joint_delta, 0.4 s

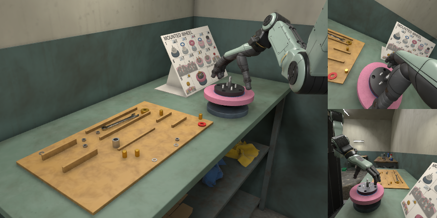R joints 38 22 86 30 -82 -35, 617 -259 133, 1 15 -99, 100 5 2, 115, tips 19 -30 139, 24 140 140, 5 122 140, -17 130 137. Torso joints 789. Base. Camera -116 556 493, 75 -52 -41, -57 -83 0

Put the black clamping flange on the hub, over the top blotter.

R502499502501499499467t500517509i495485508m503431452r503419442 B500500500
